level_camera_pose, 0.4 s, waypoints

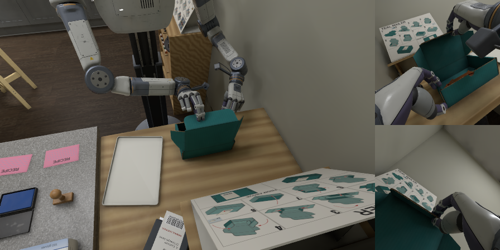R 49 548 427, 24 28 -93, 6 -96 -28, 0, tips 16 44 124, 25 57 126, 11 58 126, -10 41 57, -22 41 51. L 174 679 561, -31 83 -45, -5 46 88, 41, tips 15 -19 125, 24 -74 126, 6 -75 125, -10 -41 66, -21 -39 60. Base. Camera 747, 1 81 59, 100 -2 0
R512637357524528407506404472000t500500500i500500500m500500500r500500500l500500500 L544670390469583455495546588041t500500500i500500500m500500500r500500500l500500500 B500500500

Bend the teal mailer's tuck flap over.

R513642357523531408507405470000t500504498i499499500m499498499l500501500 L544674390468586459495541591030t500490499i499505499m500506499r500500499l500500499
